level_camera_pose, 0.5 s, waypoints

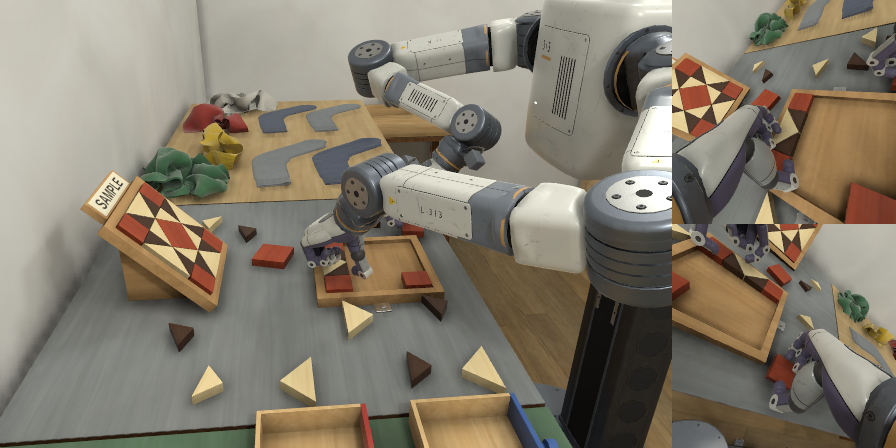R 144 463 952, 0 100 0, -100 0 3, 22, tips 17 20 107, 17 72 108, 6 43 70, -10 40 62, -21 39 56. L 8 450 774, 13 98 14, 76 -1 -65, 29, tips 16 -17 107, 16 -77 108, 6 -43 72, -10 -41 62, -22 -39 57. Camera 475, 0 43 90, 100 0 0
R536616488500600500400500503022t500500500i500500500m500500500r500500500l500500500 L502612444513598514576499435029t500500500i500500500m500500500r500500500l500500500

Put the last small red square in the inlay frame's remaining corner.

R530608472500600501400500492007t500505498i501492498m500500495r500500496l500501496 L506607424501600505599499487029t501500500m500500502r500500503l500500503
